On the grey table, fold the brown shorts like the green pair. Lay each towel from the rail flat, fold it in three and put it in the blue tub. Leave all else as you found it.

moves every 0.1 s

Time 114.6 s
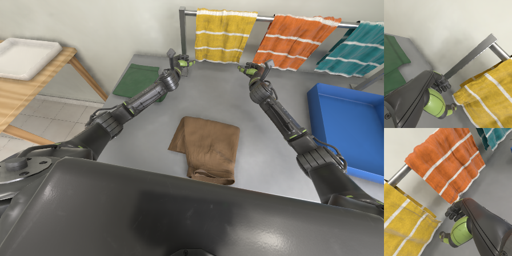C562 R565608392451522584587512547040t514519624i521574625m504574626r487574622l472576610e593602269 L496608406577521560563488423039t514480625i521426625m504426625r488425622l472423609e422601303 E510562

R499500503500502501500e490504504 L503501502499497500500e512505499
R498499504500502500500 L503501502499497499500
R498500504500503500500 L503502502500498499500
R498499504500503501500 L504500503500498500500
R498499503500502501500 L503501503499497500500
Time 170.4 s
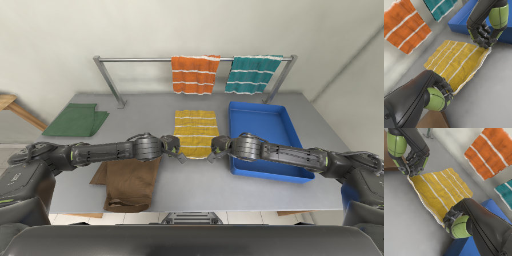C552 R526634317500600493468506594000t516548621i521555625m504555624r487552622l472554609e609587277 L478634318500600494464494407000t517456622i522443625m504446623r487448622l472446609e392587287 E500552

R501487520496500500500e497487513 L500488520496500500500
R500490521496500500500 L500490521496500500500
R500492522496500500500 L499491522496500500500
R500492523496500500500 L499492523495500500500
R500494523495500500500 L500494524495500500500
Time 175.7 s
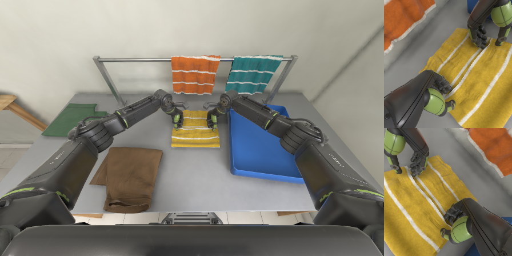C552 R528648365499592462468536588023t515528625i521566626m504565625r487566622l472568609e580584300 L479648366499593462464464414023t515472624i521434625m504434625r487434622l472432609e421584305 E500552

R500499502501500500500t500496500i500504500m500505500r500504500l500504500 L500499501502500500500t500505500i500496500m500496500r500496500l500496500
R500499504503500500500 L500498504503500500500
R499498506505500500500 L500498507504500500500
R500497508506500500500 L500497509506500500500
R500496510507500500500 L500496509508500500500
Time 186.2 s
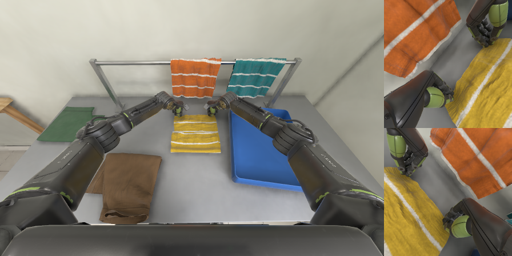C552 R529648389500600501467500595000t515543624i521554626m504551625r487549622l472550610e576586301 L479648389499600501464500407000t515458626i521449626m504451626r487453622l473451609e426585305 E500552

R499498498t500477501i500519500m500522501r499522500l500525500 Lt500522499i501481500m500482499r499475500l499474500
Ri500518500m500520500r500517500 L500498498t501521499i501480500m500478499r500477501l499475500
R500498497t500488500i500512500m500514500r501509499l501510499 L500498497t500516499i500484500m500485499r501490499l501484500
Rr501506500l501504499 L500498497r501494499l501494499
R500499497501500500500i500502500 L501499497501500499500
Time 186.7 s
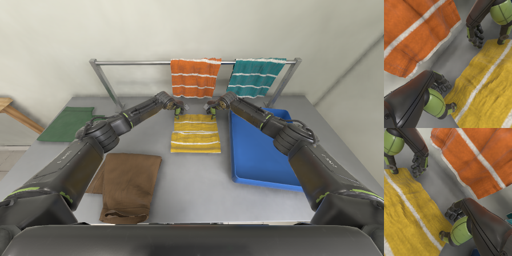C552 R529647388500600501467499595038t515520625i521574626m504574625r488573622l472575609e576586301 L479647389499600501464500407037t515479624i521427626m504427625r488429622l472425610e426585305 E500552

R499499496r500502500l500502500 L501499497t500501500
L500498497l500499500
R499498497500500501500 L500498497
R499498497 L501498497
R499498497501500500500 L501498497501500500500
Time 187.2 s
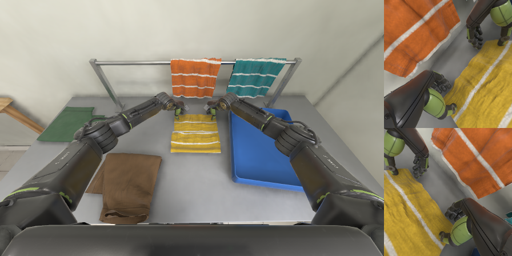C552 R528647387499600501467498595040t515519625i521574626m504574625r488575622l472577609e577587300 L480647388500600501464501407039t515480624i521426626m504426625r488426621l472423609e425586305 E500552

R499498497501500500500 L500498497
R500499497 L500499497
R500499497 L500499497500500499500
hold
hold
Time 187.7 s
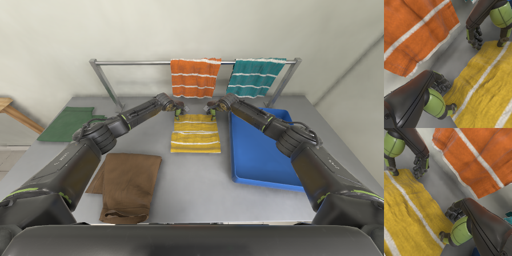C552 R528647386499600502467498595040t515519625i521574626m504574625r488575622l472577609e578587299 L480647387501600502464502407039t515480624i521426626m504426625r488426621l472423609e423586304 E500552

L500498499
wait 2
L500499499
R500500499 L500500499
R500502498 L500502498
R499503498 L500503498
R499502499 L500502498
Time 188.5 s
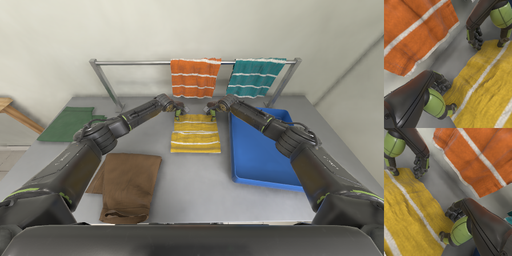C552 R528648386499600502467498595040t515519625i521574626m504574625r488575622l472577609e578587299 L480648387501600502464502407039t515480624i521426626m504426625r488426621l472423609e424586304 E500552

R500501499 L500502498
R500501498
L499500499
hold
L500499499
hold
R500499499
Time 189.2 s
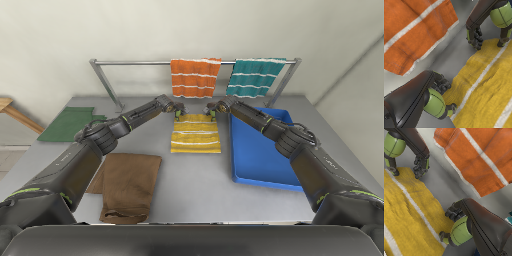C552 R528649386499600502467498595040t515519625i521574626m504574625r488575622l472577609e578588299 L480649387501600502464502407039t515480624i521426626m504426625r488426621l472423609e424587304 E500552

R500501499 L500500499
R500502499 L500502499
R500502499 L500502498
L499503498
R500503499
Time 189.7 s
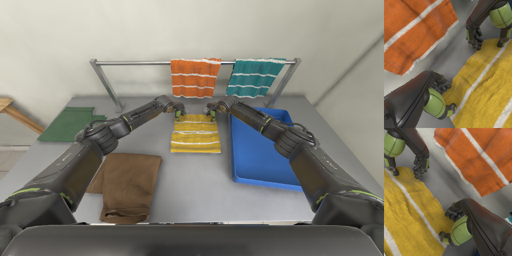C552 R528650387499600502467498595040t515519625i521574626m504574625r488575622l472577609e577588300 L480650387501600502464503407039t514480624i521426626m504426625r488426621l472423609e425587304 E500552

hold
L500504499t501501500
hold
hold
R500503498t500503500i500497500m500497500r500498500l500498500 Lt501498501i500502500m500503501r500502500l500503500
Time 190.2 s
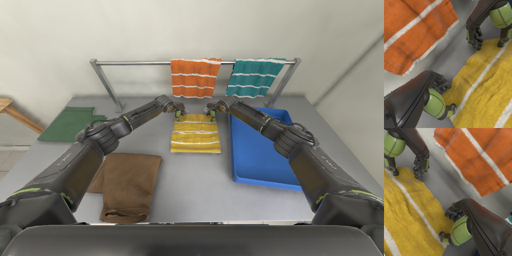C552 R528650387499600502467498595040t515519624i521574626m504574625r488575622l472577609e577588300 L480650388501600502464502407040t514481624i521427626m504426625r488426621l472423609e425587305 E500552

R500503498501500500500t500507499i500496499m500499500r500494500l500494500 L499503498t501494500i500504500m500501500r500506500l500506500
Rt501514497i500492498m500497499r500494500l500494500 L499503497501500500500t502484497i499509498m500504499r500506500l500506500
R500503498t502522495i500489498m500495499r500495500l500495500 Lt502475494i499513497m500506498r500506500l500505500
R500503498501500501500t502520495i500490498m500494499 L499503498501500500500t502479494i500511497m500507498r500504500l500504500
R500502497t501514496i500492498m500494499r500497500l500497500 L499502498501500500500i500508498m500506499r500504500l500504500
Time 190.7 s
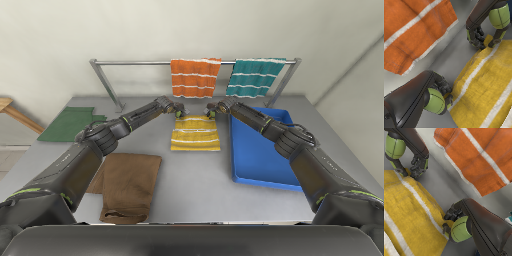C552 R528650386498600504467496594008t517541620i521561623m504567624r488567622l472570609e578589299 L480650387501600504464504407005t517457619i521440623m504434623r488434621l472432609e424588304 E500552

R501501496501500500500t500508498i500494499m500495500r500496500l500496500 L499501497501500500500t501494498i500505499m500505499r500504500l500505500
R501502496501500500500t500505499i500495499m500495500r500495500l500495500 L499501497501500500500i500504500m500504500r500504500l500504500
R501502497t500504499i500495499m500496500r500496500l500496500 L498502497t500497500i500504500m500503500r500504500l500504500
R501503498500500500500t500505499i499494499m500496500r500496500l500496500 L498503497501500499500t500496499i500505499m500503500r500504500l500503500
R502503498t500506498m500496500r500497500 Li500506499m500503500l500503500
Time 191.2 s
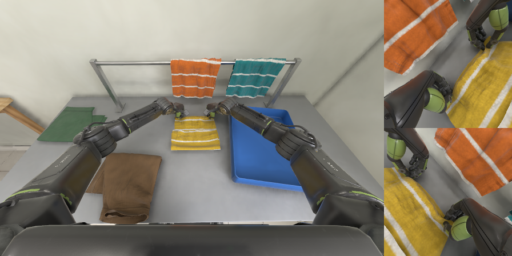C552 R528650386498600506467494594001t517544620i521559624m504562624r488561622l472563609e579589299 L480650387503600506464507407000t517454618i521443623m504439623r488440621l472438609e423589303 E500552

R502503497500500500500t500507498i500493499m500496500r500497500l500497500 Lt500495499m500503500r500503500l501503500
R502504497501501500500t500508497i500492498m500496499r500497500l500497500 L498504497500500501500i499506499m500503500
Rm500495499 Lt501494498i499507498m500503499r500503500l500503500
R502504497t500509497i500491497m500495499r500498500l500498500 L498504497500500500500t501493498i499508498m500503500r500503500l500503500
R502504497500500500500t500510496r500498500 L498504497
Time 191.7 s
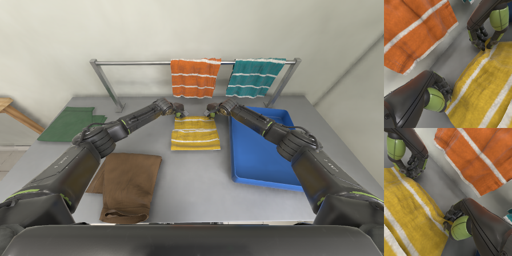C552 R528650386497600508467492594000t517544620i521558624m504561624r488557622l472559609e579590298 L480650387504600507464508407000t516452619i521444624m504444623r488444622l472442609e422589303 E500552

Rm500495498l501498500 L498504497500499501500i500509497m500502500r500502500l500502500
R502505497i499490497m500494498 Lt501492497i500510497m500503500r500502500l500502500
Lr500502500l500502500
R502504497t500510496r500499500 L498504497i499511497r500502500l500502500
Rt500511496 Lt502491496m500502499r500502500l500502500
Ri500490496l500499500 Li499512496m500502499r500502500
Ri500489496m500494498r500499500 Lt502490496m500503499l500502500
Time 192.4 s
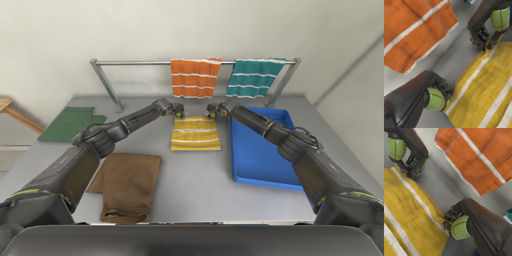C552 R528650386497600508467491594000t517545621i521558625m504560625r488555622l473557609e580590298 L480650387503600508465509407000t516452620i522445625m504447623r488448622l472446609e422589303 E500552

Rt500512495
R502503498i499489496 L498504498r500501500
R501501498499501498500 L498502498499501502500t502489495i498512495
R501498498499501497500 L498499497499501503500r500501500
R501494498499500497500r500499500 L498495497499500503500
R501491497i499488496m501494498l500499500 L499491497
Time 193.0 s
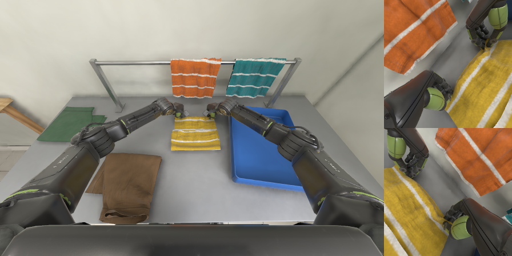C552 R528649385500600507468493594000t517545621i521559625m504559624r488554622l473557609e580589297 L480649386500600507464507407000t515452620i521445625m504447623r488450622l472447609e421588302 E500552

R500488495501500499500 L500488496501500501500
R500488494 L500488495502500500500
R499489494502500500500t500513495m500496499 L500490494502500500500
R499492495 L500493494
R500495496i500487495r500499500l500499500 L500495496t500506504i500504500m500502502r500503500l500504500
